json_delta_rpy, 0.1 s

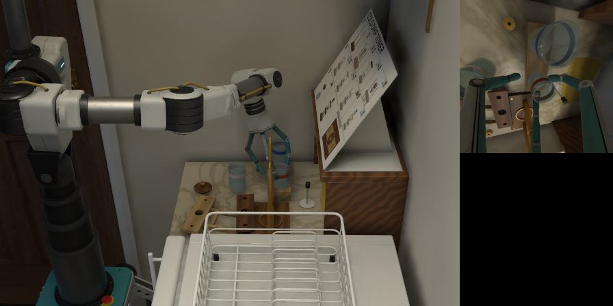R 645 96 80, 28 -15 -95, 85 -42 32, 65, tips 0 -47 200, 31 17 200, -30 16 200. Base. Camera 648 -1399 1134, -8 83 -55, 100 6 -4

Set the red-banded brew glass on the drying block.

{"arm": {"grip": 0.39, "index": {"index_x": 24.2, "index_y": 8.4, "index_z": 2.3}, "middle": {"middle_x": -24.2, "middle_y": 7.7, "middle_z": 2.3}}}
